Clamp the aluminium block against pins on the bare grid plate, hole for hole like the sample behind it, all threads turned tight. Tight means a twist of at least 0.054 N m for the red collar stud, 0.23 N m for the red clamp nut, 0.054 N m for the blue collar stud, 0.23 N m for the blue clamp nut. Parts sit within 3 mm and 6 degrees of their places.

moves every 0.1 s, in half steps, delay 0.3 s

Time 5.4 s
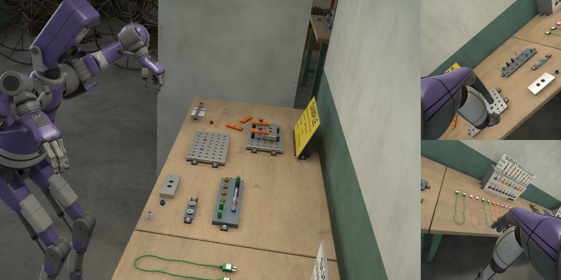C529 R407657497501600500577500437096t515488623i521606624m504606625r487607622e326650496 L460657635500600500404500529011t515472624i515435625m506456574r490460566e429632716

B543476496
B534481497
B521487498
B508495499
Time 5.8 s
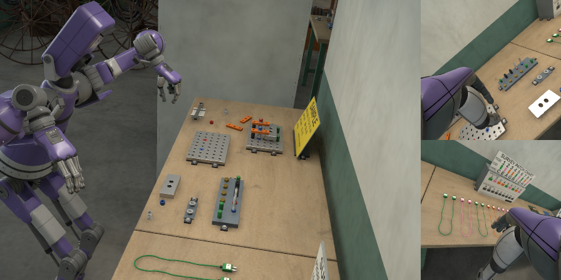C529 R424657475500600500576500436096t515488623i521606624m504606625r487607622e344650474 L479657612500600500405500530012t515472624i515435625m506456574r490460566e451632692

hold
hold
hold
hold
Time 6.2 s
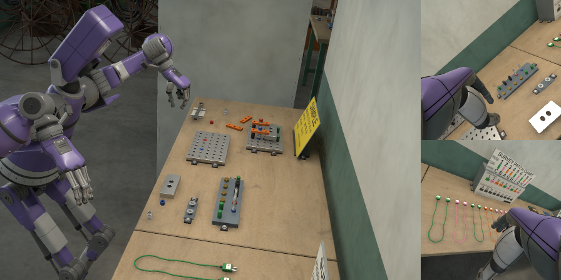C529 R428657469500600501576500435096t515488623i521606624m504606625r487607622e349650469 L484657606500600500405500531012t515472624i515435625m506456574r490460566e456632687

hold
hold
hold
hold
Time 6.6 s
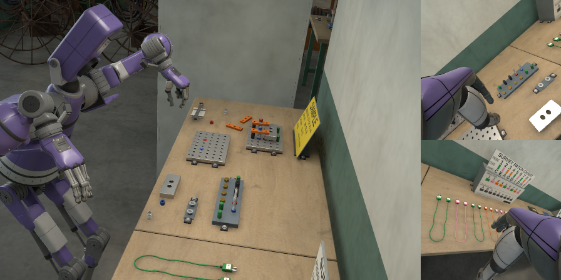C529 R428657470500600500576500435096t515488623i521606624m504606625r487607622e348650470 L483657607500600500405500531012t515472624i515435625m506456574r490460566e455632687

hold
L511490491500498500500
L524486482500494500500
L545512465500490500500
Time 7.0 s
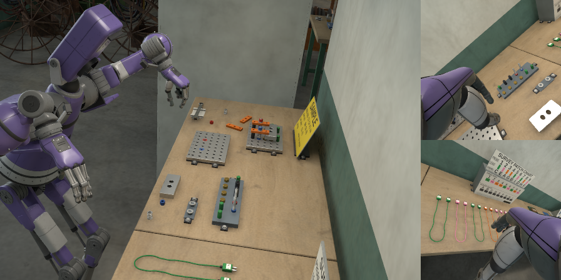C529 R428657470500600500576500435096t515488623i521606624m504606625r487607622e348650470 L483657607500600500405500531012t515472624i515435625m506456574r490460566e456632687

L562546451500488500500
L572562446500486500500
L572564446500484500500e539512444
L569564446500484497500e535510443
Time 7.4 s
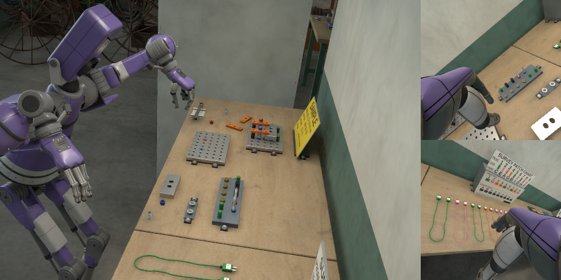C529 R427657470500600500576500435096t515488623i521606624m504606625r487607622e348650470 L490658602500600500403500525012t515472624i515435625m506456574r490460566e459631682

L570564445500484497500
L570562445499486499500
L572564446499486499500
L572564446500484497500
